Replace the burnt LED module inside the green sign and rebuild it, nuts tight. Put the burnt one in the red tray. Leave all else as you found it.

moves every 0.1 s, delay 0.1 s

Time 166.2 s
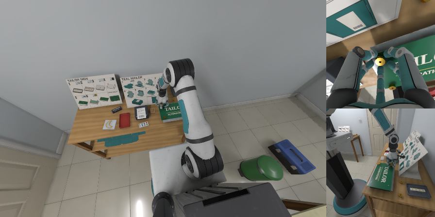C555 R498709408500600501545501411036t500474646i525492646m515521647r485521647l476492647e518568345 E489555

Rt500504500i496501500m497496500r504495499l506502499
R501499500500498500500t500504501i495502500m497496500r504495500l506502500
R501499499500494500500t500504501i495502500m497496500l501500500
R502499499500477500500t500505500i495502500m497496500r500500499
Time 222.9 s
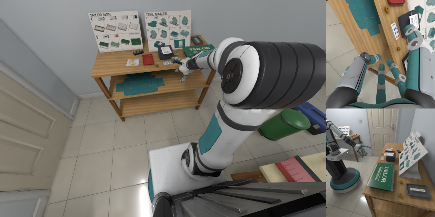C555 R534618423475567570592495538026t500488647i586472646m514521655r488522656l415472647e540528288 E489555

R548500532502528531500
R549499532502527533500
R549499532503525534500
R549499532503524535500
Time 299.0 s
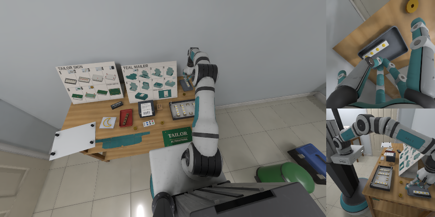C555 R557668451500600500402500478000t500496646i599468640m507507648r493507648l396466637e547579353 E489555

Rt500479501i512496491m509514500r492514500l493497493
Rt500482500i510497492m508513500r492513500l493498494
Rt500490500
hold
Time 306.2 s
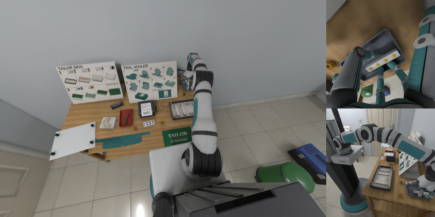C555 R558680455500600500598500522035t500475647i613464629m515521647r485520647l387463629e548590357 E489555

R500499499t500505500m497496500r503496500
Rt500505500m497496500r503496500
Rt500505500m497496500r503496500
Rt500505500m497495500r503496500
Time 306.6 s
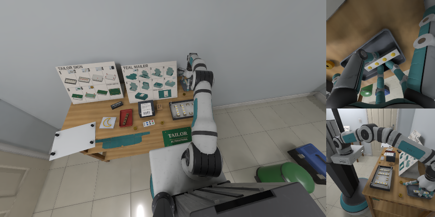C555 R558680455501600500597499522024t500481647i613464629m512516647r488516647l387463629e548590357 E489555

Rt500505500m496495500r503496500
Rt500502499m499498499r501499499
Rt500505497i499500501m497496497r503496497l501500501
Rt500508495i496501504m496494495r504494496l504501504
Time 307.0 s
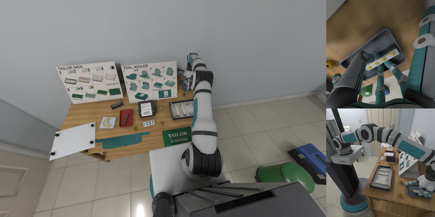C555 R558680455501600500597499522019t500483647i613464629m510514647r490514647l387463629e548590357 E489555

R500496499t500509495i493502506m495493496r504493496l507502506
R500492499i493502506l507502506
R500487499t500509495i494502505m496493496r504493496l506502505
R500484499i494502505l506502505
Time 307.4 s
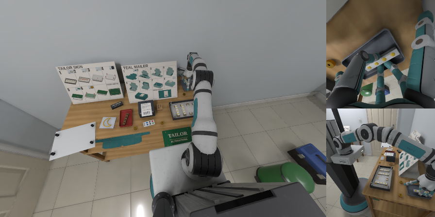C555 R558678455501600500597499522017t500484646i606466635m509514647r490514646l394465635e548589357 E489555

R500484499i494502505l506502505
R500488497
R500493492
R500496484500501501500
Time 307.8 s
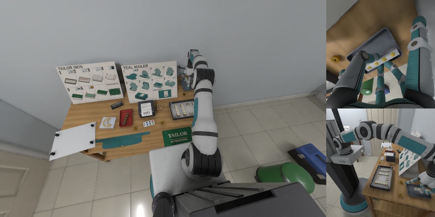C555 R558673454501600500597499522017t500484646i600468640m509514647r490514646l400467640e548585355 E489555

R499497472
R499496461500501500500
R498495452
R497496447500501500500
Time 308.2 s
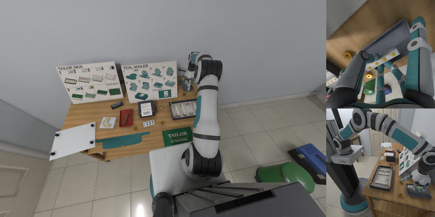C555 R558672441500600500598500521017t500484646i600468640m509514647r490514646l400467640e548572349 E489555

R497496445500501500500m497492496
R497496444499501500500
R498496444499501500500
R498496444499502500500
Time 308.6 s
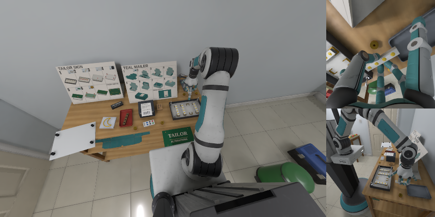C555 R556670418500600501598499520017t500484646i600468640m510513647r490514646l400467640e546553335 E489555

R497496444
R497496445r503493496
R498497447499501500500
R498497451
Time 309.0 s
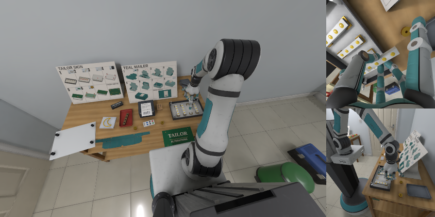C555 R555669394501600501598499518017t500484646i600468640m510513647r490514646l400467640e545540319 E489555

R498497463
R499498476500501500500m497493496r502493497
R500499488
hold
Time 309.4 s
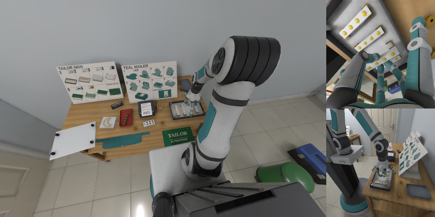C555 R554668380501600501599499517017t500484646i600468640m510513646r490513646l400467640e544534308 E489555

hold
hold
hold
hold
hold
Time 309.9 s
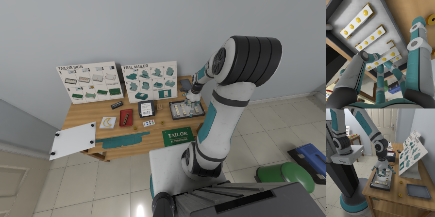C555 R554668380501600501599499516017t500484646i600468640m510513646r490513646l400467640e544534308 E489555

R502503499501500504500
R503507499502500508500
R503511499502499511500
R503514500503499512500
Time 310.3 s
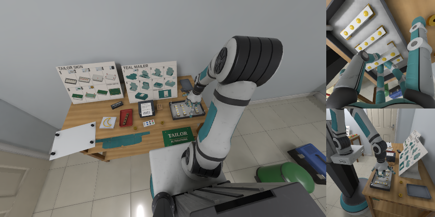C555 R554671380493600502598507517017t500484646i600468640m510513646r490513646l400467640e546534309 E489555

R502514500502500508500
R501512499501500503500
R500509499501500501500
R500506499
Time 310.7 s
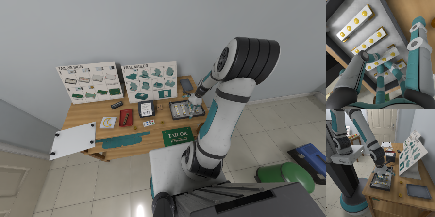C555 R555677380483598504597516518017t500484646i600468640m510513646r490513646l400467640e549537314 E489555

R500502498m498492497r502493497
R501500497
R501499497499500500500
R500500497498500500500
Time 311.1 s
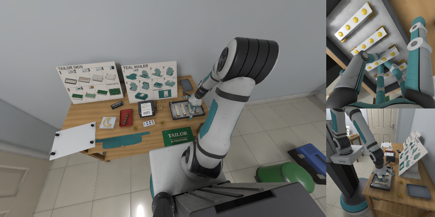C555 R555678379483598504597516517017t500484646i600468640m510513647r490513646l400467640e550537314 E489555

R499501499496499499500
R500502500494499499500
hold
R502500499
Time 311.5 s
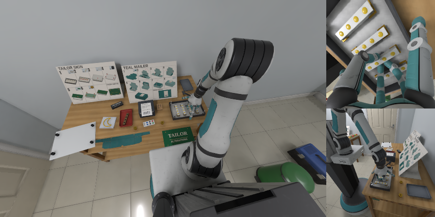C555 R555679379484599498597516517017t500484647i600468640m510513647r490513646l400467640e550539317 E489555

R502499499500500498500
R502499499500500496500
R500500499501500493500
R499500498502500490500
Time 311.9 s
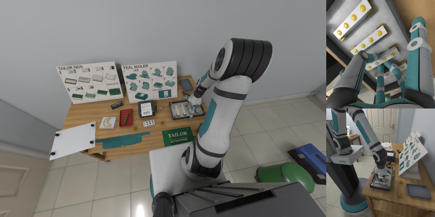C555 R555679379488599498598512517017t500483647i600468640m510513647r490513646l400467640e549539316 E489555

R498499499502499489500r501494497
R498500499502499491500
R498501499502500494500
R499501500
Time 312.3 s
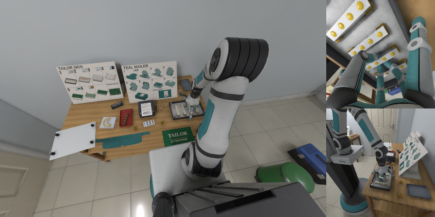C555 R555679379503600501598497518017t500483647i600468640m510513647r490513646l400467640e545537315 E489555

R500501500500500500500
hold
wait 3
Rt500505498m499496498r500497499
R500500499500499500500t500499500m500499500r500499500
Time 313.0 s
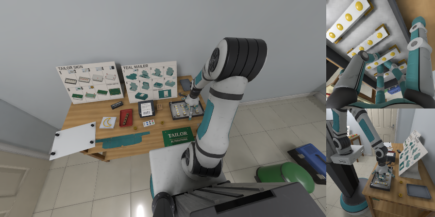C555 R554680380503600501598497518017t500483647i600468640m510513647r490513646l400467640e545538316 E489555

Rm501500500r500501500
R500499499500500500500m501501500r499501500
R500494499500501500500t500499500
R501487499m501501500r499501500
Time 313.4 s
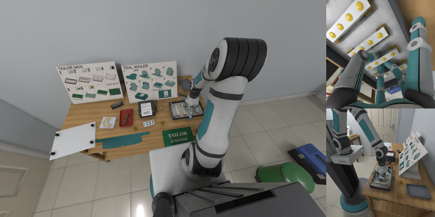C555 R554679379503600501598497518021t500482647i600468640m511515647r489514647l400467640e545537315 E489555

R501477499500500501500t500495500i501500499m504504500r497504500l499500499
R501470499499500502500t500493500i507498495m505507500r496506500l493498495
R501473500499500502500i508497494l490497492
R501482500i508497493
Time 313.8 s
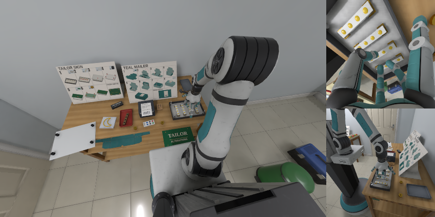C555 R554668380501600500598499518033t500475647i605466636m515520647r486519646l395466636e544534308 E489555

R500491499500500501500i505498496m501501500r499502500l493498494
Ri506498494
Ri507498494l497499497
Ri506498494
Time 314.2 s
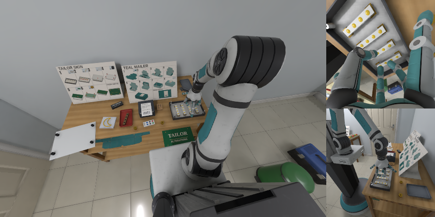C555 R554666380500600500598500518036t500474647i608465634m516521647r485521646l389464631e544533306 E489555

Ri504499496
Ri503499497
Ri502499498l499500499
hold
Ri504499497
hold
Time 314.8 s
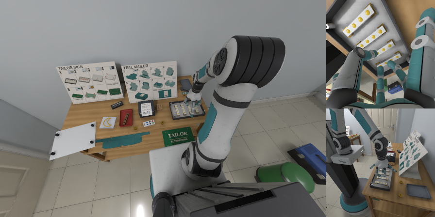C555 R554666380500600500598500518036t500474647i610464632m516521647r485521647l387464629e544533306 E489555

Rt500499500i502499498
Rt500491502i498501502m505507502r495508503l504501503
Rt500470506i488504510m517524506r482524506l512504510
Rt500454503i479507515m529541503r470541503l521506514
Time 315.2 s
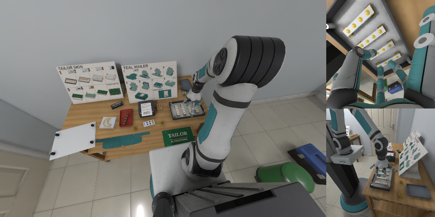C555 R554666380500600500598500518046t500468648i612464630m518525648r482525648l390464631e544533306 E489555

Rt500449497i477507514m531543497r469543497l523507514
Rt500465494i483505509m522530494r478530494
Ri491503504
Rt500494498
